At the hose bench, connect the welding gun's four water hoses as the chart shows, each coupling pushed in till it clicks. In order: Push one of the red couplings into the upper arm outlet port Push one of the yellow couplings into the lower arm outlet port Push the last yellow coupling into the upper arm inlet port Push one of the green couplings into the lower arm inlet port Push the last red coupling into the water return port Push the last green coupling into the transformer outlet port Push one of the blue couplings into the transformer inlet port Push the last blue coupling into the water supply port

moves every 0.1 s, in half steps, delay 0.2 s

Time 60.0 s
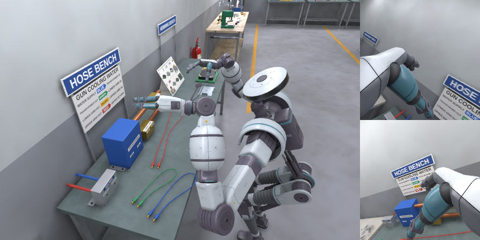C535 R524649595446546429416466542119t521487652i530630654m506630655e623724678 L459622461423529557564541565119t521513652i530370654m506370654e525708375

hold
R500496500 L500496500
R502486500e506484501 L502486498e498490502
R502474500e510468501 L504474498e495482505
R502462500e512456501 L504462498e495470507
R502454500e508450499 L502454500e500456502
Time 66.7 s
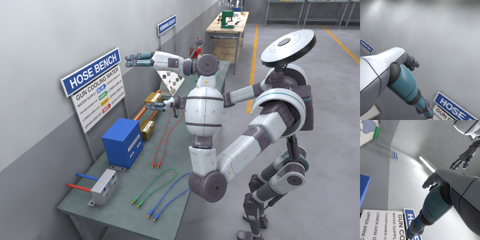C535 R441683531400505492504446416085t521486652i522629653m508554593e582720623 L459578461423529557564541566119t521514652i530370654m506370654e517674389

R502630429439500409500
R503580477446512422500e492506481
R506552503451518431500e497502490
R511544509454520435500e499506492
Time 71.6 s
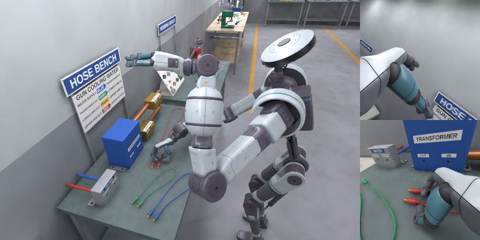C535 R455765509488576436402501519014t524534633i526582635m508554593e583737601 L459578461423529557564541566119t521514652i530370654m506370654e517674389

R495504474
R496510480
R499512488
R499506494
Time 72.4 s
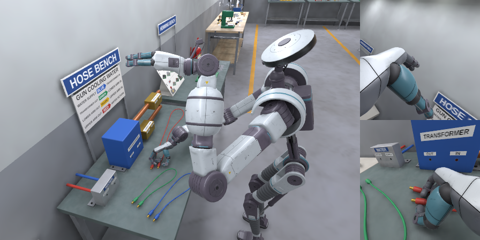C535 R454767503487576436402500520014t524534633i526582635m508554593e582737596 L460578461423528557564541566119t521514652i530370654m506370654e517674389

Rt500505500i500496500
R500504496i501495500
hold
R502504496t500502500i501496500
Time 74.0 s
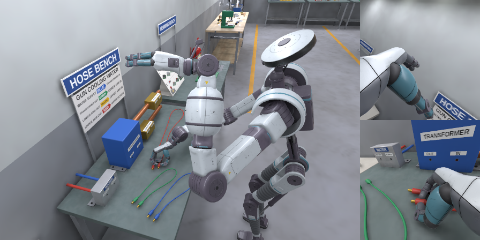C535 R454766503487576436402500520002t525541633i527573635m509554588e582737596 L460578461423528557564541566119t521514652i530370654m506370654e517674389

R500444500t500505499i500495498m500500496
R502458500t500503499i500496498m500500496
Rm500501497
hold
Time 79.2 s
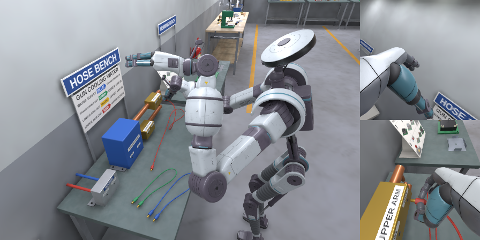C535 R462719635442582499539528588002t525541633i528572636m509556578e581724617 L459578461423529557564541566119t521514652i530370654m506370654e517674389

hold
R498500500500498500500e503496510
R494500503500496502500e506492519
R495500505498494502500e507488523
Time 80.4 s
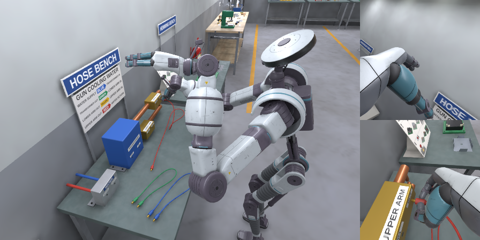C535 R458719636441581496534529590002t524541633i527572636m509556578e582720622 L459578461423528557564541566119t521514652i530370654m506370654e517674389

Rt502512494i503487492
Rt501510495i502489493
Ri502489494
R496500502t501512494i503487492
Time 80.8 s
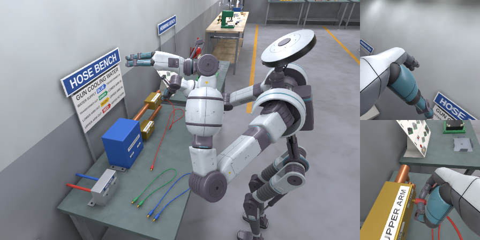C535 R458719636441581496534529590003t525541633i527572636m509556578e581720622 L460578461423528557564541566119t521514652i530370654m506370654e517674389

R492500503t501515493i503485491
R488500503t501517492i503483490
R488500501t502518491i503481489
R488500501t503520490i503480487
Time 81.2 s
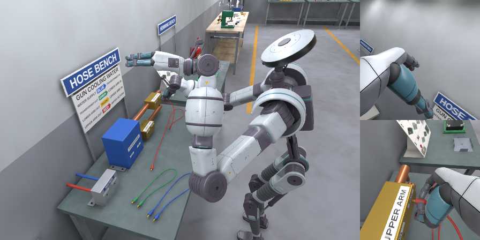C535 R458719636441581496534529590002t524541633i527572636m509556578e581720622 L460578461423528557564541566119t521514652i530370654m506370654e517674389

R486500502
R486502502
R486502502t506520490
R484502504
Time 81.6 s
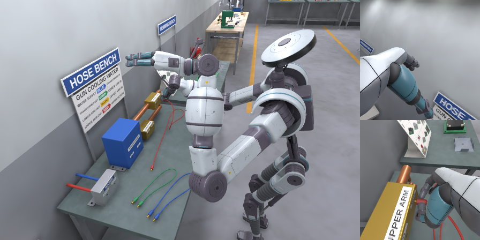C535 R456719637441581496534529590002t521542633i527573636m509556578e580719621 L460577461423528557564541566119t521514652i530370654m506370654e517674389

R482500504
hold
hold
hold
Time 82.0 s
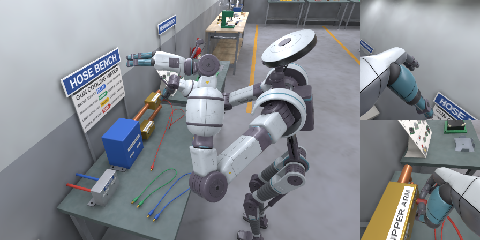C535 R455719637441581496534529590002t522542633i527573636m509556578e579718621 L460577461423528557564541566119t521514652i530370654m506370654e517674389

hold
R492502501
R494502501
R496500500
R498500500
R500500500
R502500498
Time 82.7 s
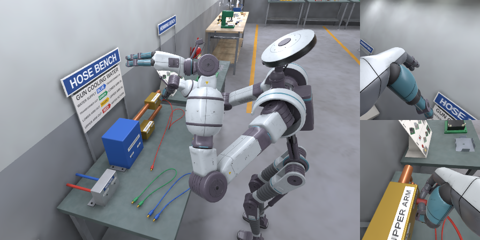C535 R455719637441581496533529590002t522542633i527573636m509556578e579719621 L460578461423528557564541566119t521514652i530370654m506370654e517674389

hold
R502500500t504518490i504481488
Rt504516492i504483490
Rt503513494i503486492
Rt502511495i502489494
Rt501504498i501496498
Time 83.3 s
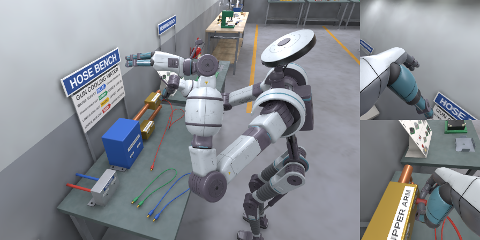C535 R455719637441581496533529590002t523542633i527573636m509556578e579719621 L459578461423528557564541566119t521514652i530370654m506370654e517674389

R500500500t499500500i499500500
Rt500499500i500501500
R500498500t500499500i500501500
R508488497t500499500i500501500
R517474494t500497500i500503500
R531458490t500493500i499509499m500499504
R543448487t501493501m500498508e510494517
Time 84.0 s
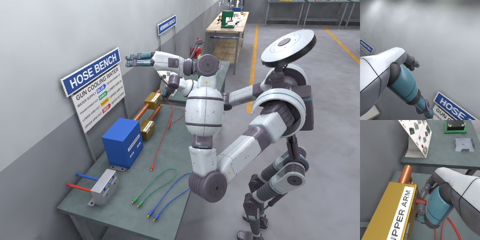C535 R457716637441581496534529590006t523540633i527575636m509556578e580719622 L459578461423529557564541566119t521514652i530370654m506370654e517674389

R552446484t501497500i499505499m500499511e515496520
R554448483500500500500m500499509e518486534
R542458485m500501506e528442583
R533470492m500501503e535410609
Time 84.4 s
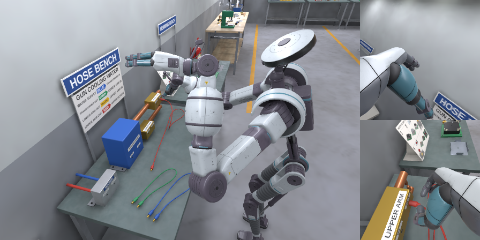C535 R466706634440580496533529590014t523534633i526583635m509554588e583718626 L460578461423528557564541566119t521514652i530370654m506370654e517674389

R530482498m500501502e530426583
R520492500e517464538
hold
hold
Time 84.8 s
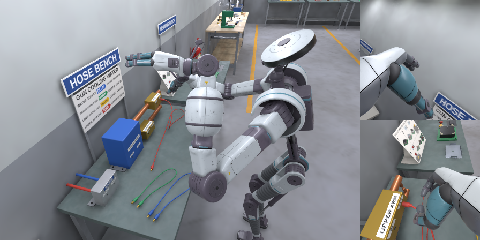C535 R473700632440580497534528590014t524534633i526582635m509555592e588704642 L460578461423528557564541565119t521514652i530370654m506370654e517674389

hold
R509508493500490500500
R520514483504482500500
R529524474506472499500
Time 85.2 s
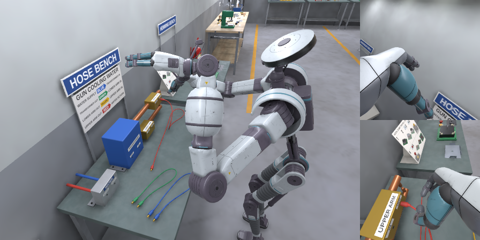C535 R473700631441580496533529590014t524534633i526582635m509555593e589705643 L459578461423528557564541566119t521514652i530370654m506370654e517674389

R532528468506466501500
R536532465506464501500
R536534463506462503500e566518528
R536532463504462503500e568514530
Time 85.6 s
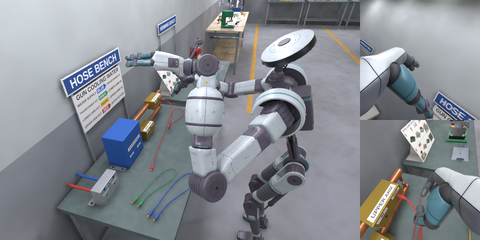C535 R479706625442581487513525596014t524534633i526583635m509555593e600709647 L460578461423528557564541565119t521514652i530370654m506370654e517674389

R538532465504462503500
R538532463504462503500
R536532463505460505500
R536532465505460505500
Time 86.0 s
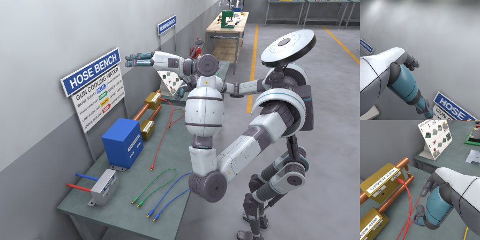C535 R487712617446580476486520597014t524534633i526583635m509555593e614712653 L459578461423528557564541565119t521514652i530370654m506370654e517674389

R536534465505462505500e569502524
R536534463505462505500e567498522
R536532463503462506500
R534530466501462508500
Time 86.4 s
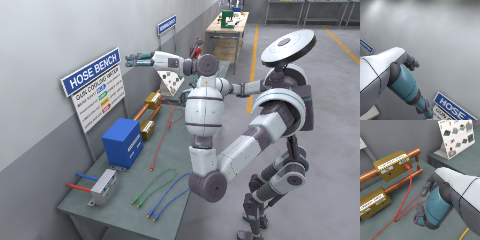C535 R495719608451580465459514590014t524534633i526583635m509555593e627713657 L459578461423528557564541565119t521514652i530370654m506370654e517674389

R534532466501462508500
R536534465503460508500
R536536463503460508500
R538546461501462508500
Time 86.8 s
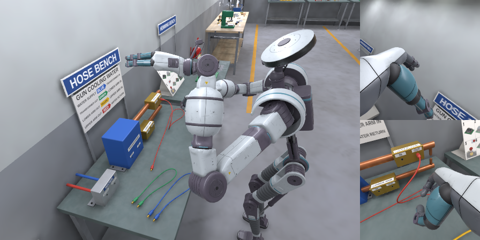C535 R504726599460579453432509573014t524534633i526583635m509555593e640713660 L460578461423528557564541565119t521514652i530370654m506370654e517674389

R541556457499462508500e556490509
R543568457499464506500
R543580455499468506500
R537582459499476506500
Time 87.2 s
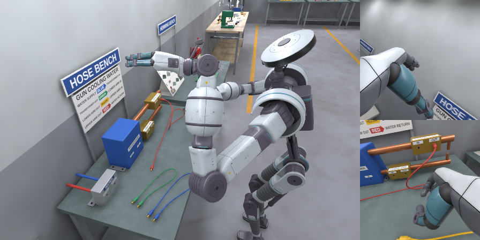C535 R513738590470578445415504552014t524534633i526583635m509555593e651711662 L460578461423528557564541565119t521514652i530370654m506370654e517674389

R532574466498482504500
R525562475498486502500
R520550480498490502500
R511528489
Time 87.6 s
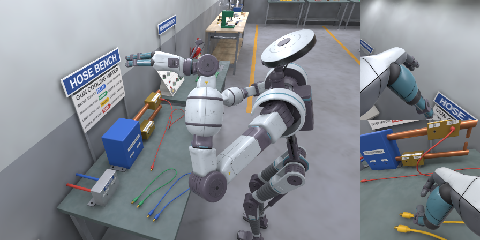C535 R519752583475577441408501540014t524534633i526583635m509555593e658715660 L460578461423528557564541566119t521514652i530370654m506370654e517674389

Re500496502
hold
hold
R493520491500496500500
